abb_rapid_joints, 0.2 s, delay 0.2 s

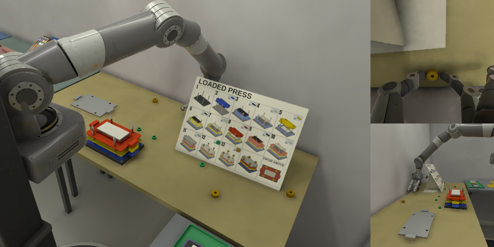R joints 29 72 18 62 -34 48 -102, 755 -234 25, 15 0 -99, 16 99 2, 37, tips 0 -31 175, 30 124 157, 0 29 178, -30 123 159. Torso joints 856. Base. Camera -333 -577 794, 75 31 -58, 43 -90 7
MoveAbsJ [29.1,72.0,18.1,61.7,-33.7,47.9,-102.3], vmax, fine, tool0;
g_MoveTo 36.6;
Set_thumb [0.0,-30.8,175.2];
Set_index [30.3,124.1,157.3];
Set_middle [0.0,29.1,178.1];
Set_ring [-30.3,122.8,158.8];
Set_torso [856.0];
Set_base [0.0,0.0,0.0];

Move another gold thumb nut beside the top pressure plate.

MoveAbsJ [29.5,72.0,18.4,62.1,-33.4,47.4,-102.3], vmax, fine, tool0;
g_MoveTo 6.3;
Set_thumb [0.0,-17.4,172.3];
Set_index [30.3,116.3,163.6];
Set_middle [0.0,9.1,172.2];
Set_ring [-30.3,116.9,163.5];
